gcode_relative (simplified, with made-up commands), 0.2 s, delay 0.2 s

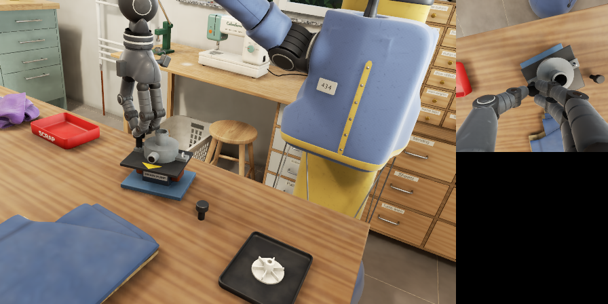R 749 -294 944, 0 -1 -100, 16 99 -1, 10, tips 0 -18 176, 15 15 178, -15 15 178. Camera 1272 257 1285, -77 -45 -46, -55 83 11

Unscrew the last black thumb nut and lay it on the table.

G91 G1 X1.3 Y0.3 Z0.0 A0.1 B0.1 C20.6 S0.0
M100 (thumb) 0.0 2.8 -2.1
M100 (index) 0.0 -3.3 -1.1
M100 (middle) 0.0 -3.0 -0.8
